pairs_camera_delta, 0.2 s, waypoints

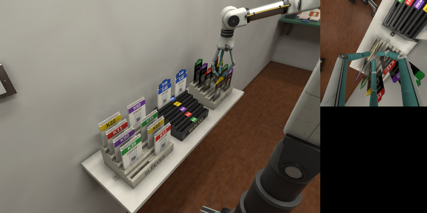R 328 -178 1052, 3 81 58, -76 -35 54, 21, tips 0 -17 199, 15 9 199, -14 9 199. Base. Camera 698, 0 -80 -60

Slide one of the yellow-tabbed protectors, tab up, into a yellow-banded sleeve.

position x=+0 y=+21 z=+14 grip=-8 thumb thumb_x=+0 thumb_y=+4 thumb_z=+0 index index_x=-3 index_y=-2 index_z=+0 middle middle_x=+3 middle_y=-3 middle_z=+0 | base forward=+0 left=+1 turn_left=+0.0
